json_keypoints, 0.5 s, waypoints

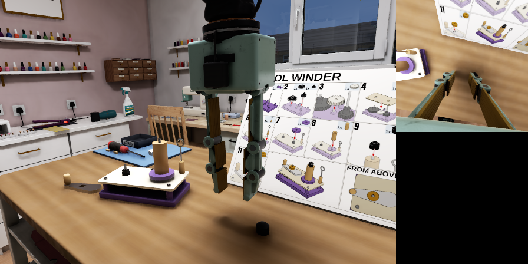R 607 -134 81, 1 -1 -100, -9 -100 1, 46. Base. Camera 207 -296 270, 84 49 -22, 50 -87 -4
{"arm": {"points": [606.3, -132.5, 201.1, 610.2, -101.0, 80.8, 604.1, -166.4, 81.4]}, "base": [0.0, 0.0, 0.000]}

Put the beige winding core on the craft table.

{"arm": {"points": [633.7, 44.8, 299.3, 640.1, 77.3, 179.4, 627.8, 12.7, 179.2]}, "base": [-0.2, 0.1, 0.000]}
